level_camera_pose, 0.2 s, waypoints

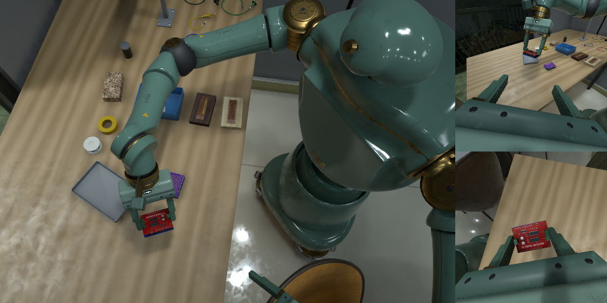R -159 813 196, 9 87 -49, -95 -8 -30, 68. L 30 768 32, -73 35 59, 68 28 68, 91. Camera 984, 1 91 41, 100 -1 0
R460703299509587451405492470068 L507692258427535559568528568091

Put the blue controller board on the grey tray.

R450709306503590457401497489058 L508692257428535559569527567091
